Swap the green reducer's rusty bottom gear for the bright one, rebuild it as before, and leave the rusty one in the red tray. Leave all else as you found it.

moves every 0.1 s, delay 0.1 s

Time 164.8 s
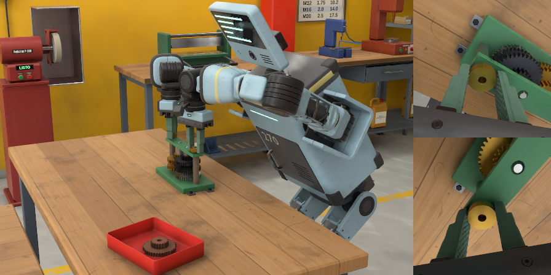C516 R469635714500600500464500407031e462591790 L488634673500600500440500580031e547580623

R500499500500554500500 L500500500501554500500e497509498
R500499500500553500500 L500500500501553500500
R500499500500552500500 L499500500500552500500e498505499
R500499499500552500500 L499500500501552500500
R500499499500553500500 L499500500501553500500e497507499
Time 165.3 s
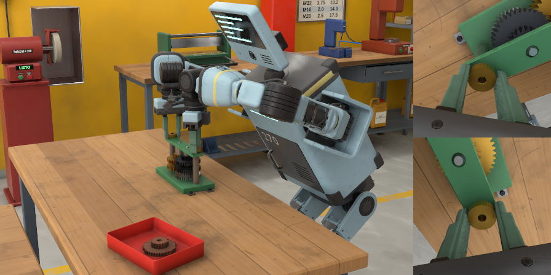C516 R469635714500600500402500480031e463586791 L488634673500600499535501594031e545585621

R499499499500554500500 L499500500501554500500
R499499499500554500500 L499500500501554500500
R499499499500554500500 L500500500501554500500e497508499
R499499499499554500500 L500500501501553500500
R499499499499554500500 L500500501501554499500
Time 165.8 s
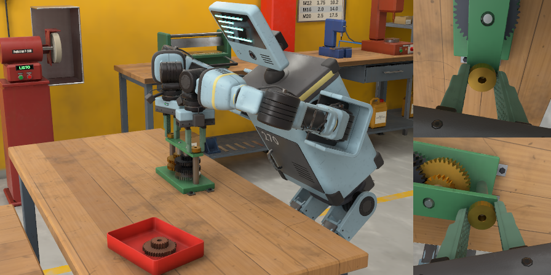C516 R469635714500600501432499573031e465581791 L488634673499600499598501519030e544590620

R499499499499554500500e506488500 L500500501501554499500e497508499
R499499499499554500500 L500500501501554499500
R499499499499553500500 L500500500501554499500
R499499500500554500500e508486499 L499500500501554500500
R500499499500555499500 L499500500500555500500
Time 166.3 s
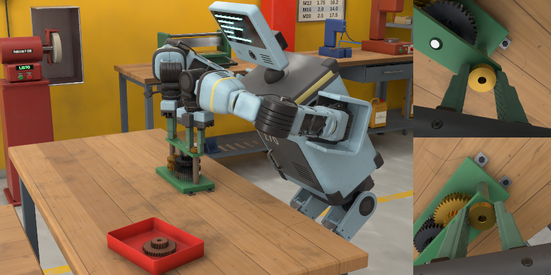C516 R469635715500600500526500597031e468575791 L488634673500600500569500427030e542595620

R500499499500556499500 L500500501500556500500e497506501
R500499499499553500500 L500500501500553500500
R500499499500535500500 L500500500500535500500
R499499499500514500500
L500500500500504500500
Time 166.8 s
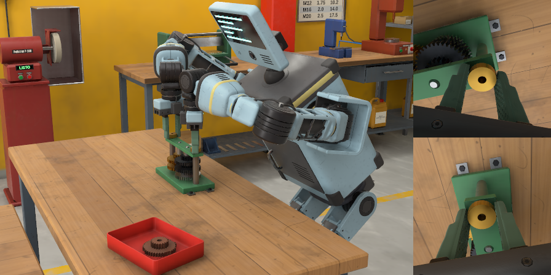C516 R469635714501600500588499548031e472568791 L488634673500600500495500400031e541599620

hold
hold
R499500500500502500519 L500500500500501500519
hold
hold
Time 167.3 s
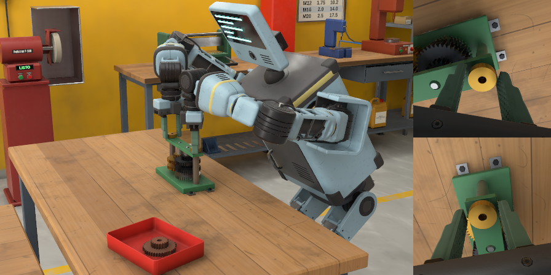C516 R469635714501600500588499547047e472568790 L488634673500600500494500400045e541599620

hold
R500499500500499501540 L500499500500499500540
R500492500500494500540 L500493500500494500540e504488500
R501484501500488500540e496505504 L501484500500488500540e506477502
R502475507500485500532e493510510 L505474497500485500532e510473501
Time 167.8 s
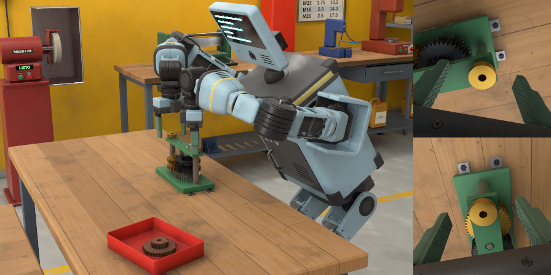C516 R469633714500600500586500552086e472568791 L488631673500600500500500400086e541597620

R502469515500484500500e492512515 L512469493500485500500e517470498
R503472527500485500500e493512525 L523473486500485500500e526475491
R504481538500485500500 L533480481500485500500
R505488543500485500500 L537487477500485500500
R505490543501485500500e499514538 L537489477500485500500
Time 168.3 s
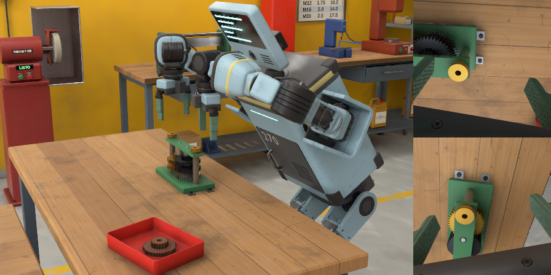C516 R471620728500600500567500574110e469574802 L500618666499600500528500404110e553584616

R504491538501485500500e499516532 L534492480500485499500
R503493532501485500500 L527493484500485499500
R503496523501485500500 L519495488500485499500
R502497514500485500500 L512497492500486500500
R500499506500491499500 L506499496500491500500
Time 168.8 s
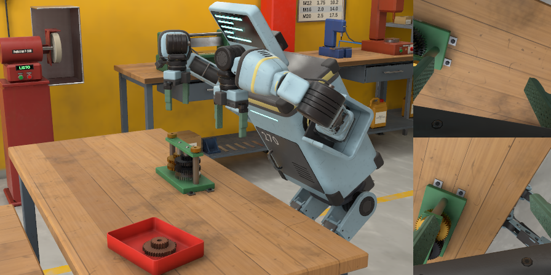C516 R473616745500600500543500590110e470580819 L515614656499600500555500416110e569584608

R500500502
hold
hold
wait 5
R500500500500499500500
hold
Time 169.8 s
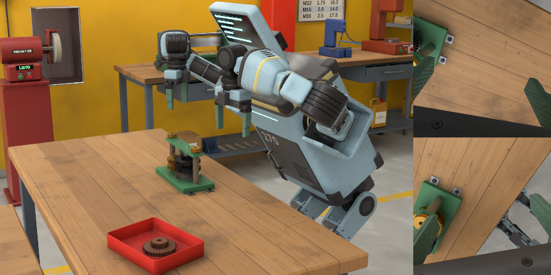C516 R473615746500600500538500592110e470580820 L515614656499600500559500419110e571584607

hold
hold
hold
hold
hold
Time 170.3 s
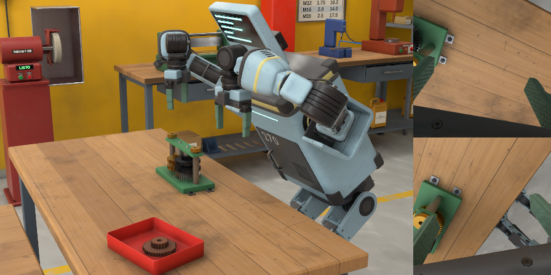C516 R473615746500600500538500593110e470581820 L515614656499600500559500419110e571584607

hold
hold
hold
hold
hold
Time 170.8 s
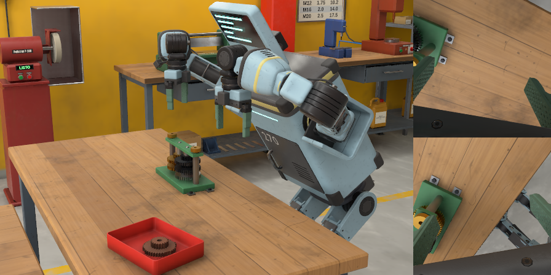C516 R473615746500600500538500593110e470581820 L515614656499600500559500419110e571584607

done
